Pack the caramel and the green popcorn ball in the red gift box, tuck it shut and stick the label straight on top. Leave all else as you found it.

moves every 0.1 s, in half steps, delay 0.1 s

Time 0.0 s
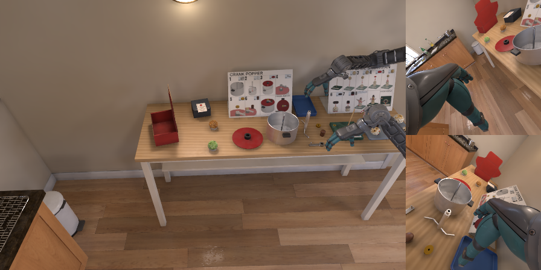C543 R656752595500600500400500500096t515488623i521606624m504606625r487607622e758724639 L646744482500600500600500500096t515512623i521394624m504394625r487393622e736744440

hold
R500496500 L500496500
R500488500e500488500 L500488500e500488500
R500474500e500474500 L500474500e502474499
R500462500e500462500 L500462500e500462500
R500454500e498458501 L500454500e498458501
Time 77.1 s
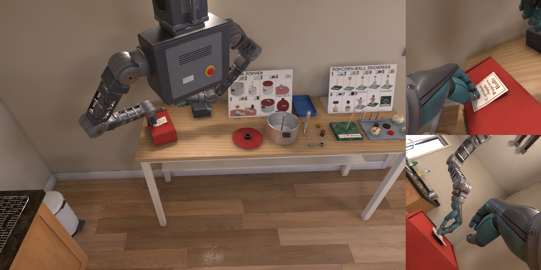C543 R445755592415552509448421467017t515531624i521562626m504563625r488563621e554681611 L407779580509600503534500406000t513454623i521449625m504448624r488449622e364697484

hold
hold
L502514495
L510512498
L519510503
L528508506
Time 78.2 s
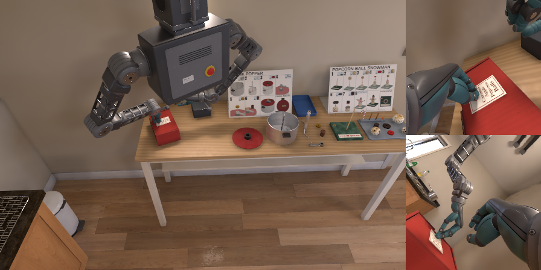C543 R445755592415552508449421467017t515531624i521562626m504563625r488563621e554681611 L414779583508600503534500406000t513454623i521449625m504448625r488449622e368700487

L525506509
R500500500 L525506507
L525506507
L519506505
hold
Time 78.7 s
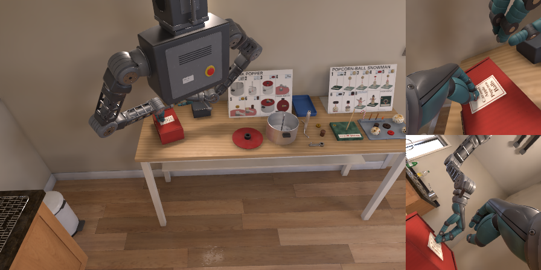C543 R445755592415552508449421467017t515531624i521562626m504563625r488563621e554681611 L420779585508600503534500406000t513454623i521449625m504448625r488449622e372703490

hold
hold
Rt500488500i500512500m500512500r500511500 L502476495t504485493i499509496m500503498r500498500
Rt500485500i500515500m500515500r500515500 L499442487t503500498i500498499m500494500r500491501
Rr500512500 L488412477t502517501i501486500m500490500r500483501
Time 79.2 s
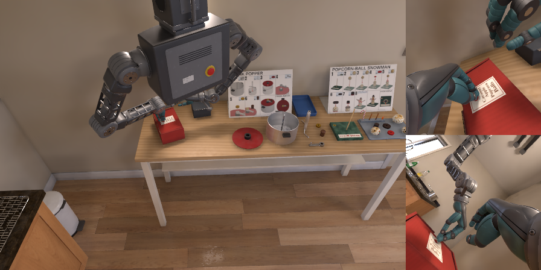C543 R445755592415552508448421467035t515522624i521572626m504572625r488572621e554681611 L420773584509600503534499406000t513453623i522448625m504446625r488446622e370702489

Rr500506500 L481404462t502523502i500485501m500486501r500487500e452466467
L481418458t501520502i499485501m500487501r500491499e455464468
L484442465i499492500r500495499
L490470480r500496500
L497490493
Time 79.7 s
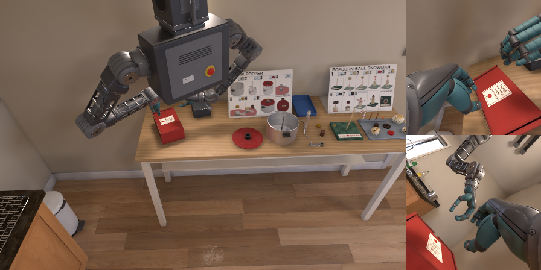C543 R445755592415552508449421467046t515516624i521577626m504578625r488578621e554681612 L416755575509600503534500406031t515476625i521430625m504430625r487430621e361694481

hold
hold
R517492506t500494500i500506500m500505500r500506500 L514520514t500494500i500505500m500505500r500505500
R535482512t500483500i500517500m500517500r500518500 L531540529
R551474520t500483500i500517500m500517500r500517500 L542550535t500494500i500505500m500505500r500505500
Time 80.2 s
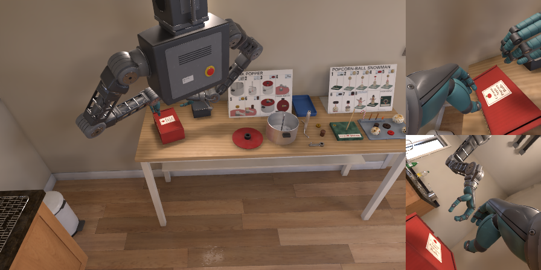C543 R448754593415552509448421467059t515510624i521584626m504584625r488585622e557678612 L419759578509600502534499406024t515472625i521434625m504433626r487433622e364697484

R551472520 L538550535t500495500i500505500m500506500r500505500
R546474518r500504500 L534550532t500496500i500505500m500505500r500505500
R536480514 L533546528t500495500i500505500m500506500r500505500
R517490506 L529544523t500495500i500506500m500506500r500505500e531518529
R505498502 L523540521t500495500i500506500m500506500r500505500e527514526
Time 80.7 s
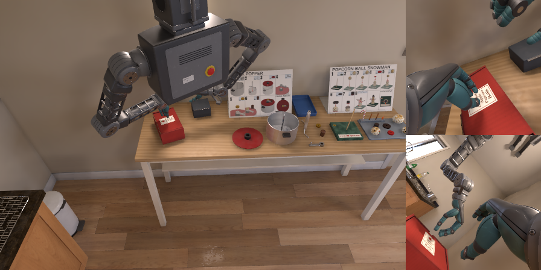C543 R459748597415552508448421467082t515498624i521595626m504595625r487597622e564670612 L428772586509600502534499406009t515465625i521441626m504442626r487440622e375704492

L519534520t500495500i500506500m500506500r500506500e526512522
L519530516t500495500i500506500m500506500r500506500e525510518
L513518510t500495500i500505500r500505500e515506511
L503506503t500495499i500504499m500502499e505502502
Lt501489496i499508497m500503498
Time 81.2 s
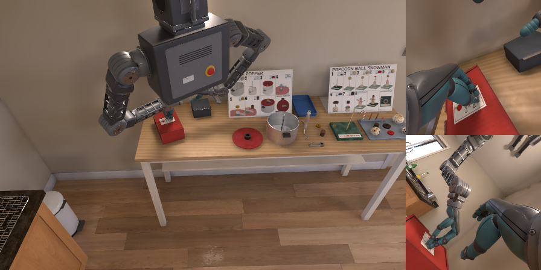C543 R459748597415552508449421467082t515498624i521595626m504595625r487597622e564670612 L432778589509600502534499406000t515459625i521448626m504449625r487449622e380706496

Lt501486495i499509497m500504498
Lt501489496i499507497m500503499
L500504500t501497499i500504499m500501500
L500506500t501499499i500502499m501500500
L502508499t501498499m501500500
L499510498t501492497i500504498m500501499
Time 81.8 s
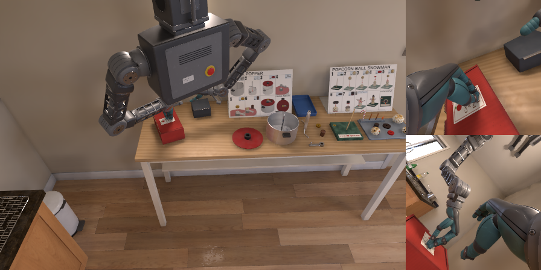C543 R459748597415552508448421467082t515498624i521595626m504595625r487597622e564670612 L432779589509600503534500406000t514459624i521450626m504451625r487449622e380707496

L491510495t502482493i499508496m500504498
L481510490501498502500t503480493i499509496
L473510487t502482493
L471510486t502486495i499506497m500502499
L471510486t502491497i499504498m500501499
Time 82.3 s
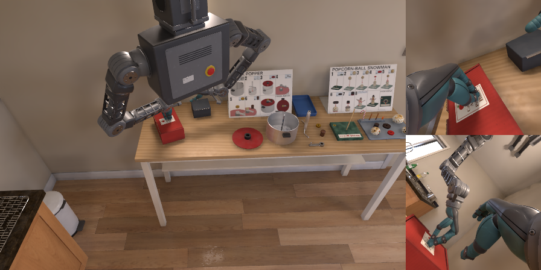C543 R459748597415552508448421467082t515498624i521595626m504595625r487597622e564670612 L429779588508600504535500406000t514457624i522451625m504451625r487449622e378706494

L473510485498500501500
L480510488
Lt502489497i499505498
hold
Lt501490497
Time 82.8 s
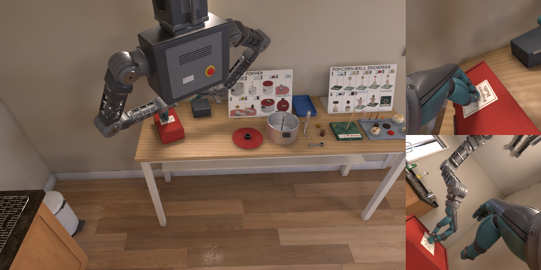C543 R459748597415552508448421467082t515498624i521595626m504595625r487597622e564670612 L425779587509600503535500406000t515457624i521450625m504450624r487449622e375705492

Lt501493498i499504499m500501500
hold
Lt501492497
L493502494t501490496i499506497m500502499
L492480490
L493450488t502492497i499505498m500501499r500499500
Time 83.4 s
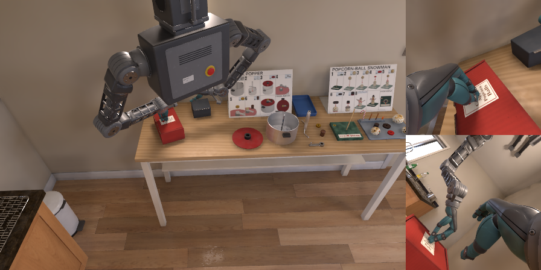C543 R459748597415552508448421467082t515498624i521595626m504595625r487597622e564670612 L424777586508600503535500406000t513457624i521450625m504450625r487449622e374704491

L487426479t502503500i500493501m500491501r499490501
L480418467t502519501i501480502m499477503r500483501e456472470
L472420457t502525500i501475501m499475501r501480500e452466465
L472430457t501522500i500479500m501483499r501488499e457466461
L476448462i500487498m501491498r500490499
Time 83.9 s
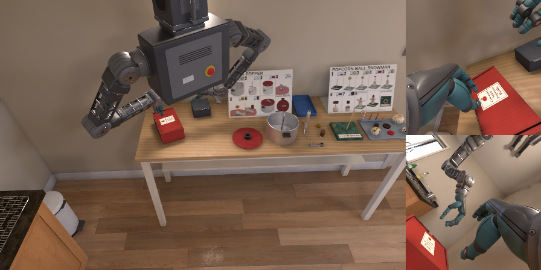C543 R459748597415552508449421467082t515498624i521595626m504595625r487597622e564670612 L418757577508600503535500406038t515480625i521428627m503426626r488429622e364697483

L483466473r500493499
L492484486m500498500
hold
Lr500499500
hold
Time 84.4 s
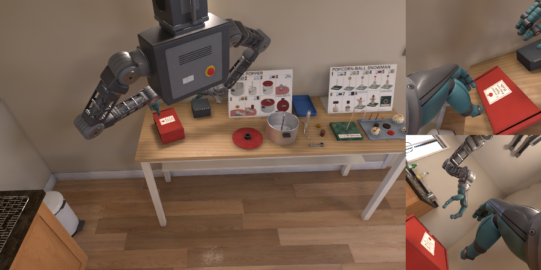C543 R459748597415552508448421467082t515498624i521595626m504595625r487597622e564670612 L416753573508600503535500406047t515484624i521422625m504422625r488422621e361694479

hold
hold
hold
hold
hold
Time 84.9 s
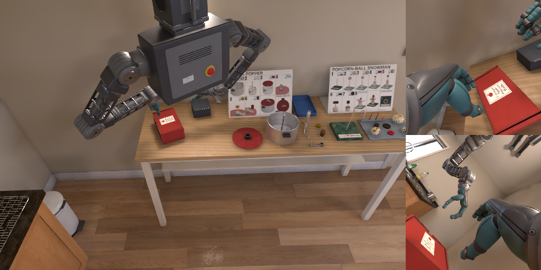C543 R459748597415552508448421467082t515498624i521595626m504595625r487597622e564670612 L416753573508600503535500406047t515484624i521422625m504422625r488422621e361694479

done
